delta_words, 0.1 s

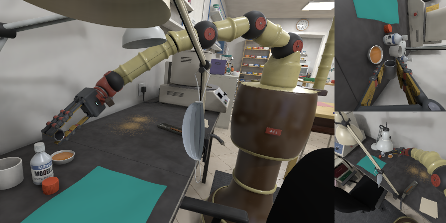R -316 242 506, -40 51 -76, -29 -86 -43, 36. Camera 313, 2 28 96, 100 -8 0

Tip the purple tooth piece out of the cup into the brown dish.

R right 1 down 4 near 9 tipaway 6 ccw 6 tipleft 6 close 10
